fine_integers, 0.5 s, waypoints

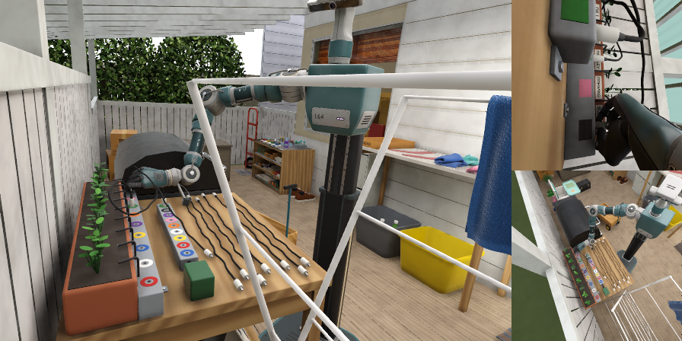R 524 -514 56, 57 -72 -40, 81 39 45, 0, tips 8 40 104, 18 60 108, 7 45 63, -10 43 56, -22 42 51. Base. Camera 1053 485 421, -75 -61 -25, -64 77 6
52401,-51396,5561,12895,15107,-2591,0,835,3951,10425,1807,5955,10832,670,4515,6317,-1008,4320,5611,-2171,4173,5109,0,0,0

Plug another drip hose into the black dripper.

52096,-51145,4085,13029,15128,-2431,0,2207,6358,8505,2558,2923,8460,676,4437,6293,-1019,4326,5562,-2195,4165,5146,-53,33,7
